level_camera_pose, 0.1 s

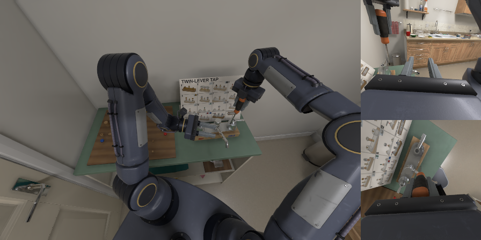R 279 434 427, 1 100 1, 63 0 -78, 29. L 146 485 318, 98 5 -21, -21 0 -98, 36. Base. Head 25 52. Camera 1584, 0 79 62, 100 0 0
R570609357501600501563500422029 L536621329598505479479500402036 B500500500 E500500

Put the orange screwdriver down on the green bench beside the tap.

R561607346501600500580499440000 L536621329598505479479501402036
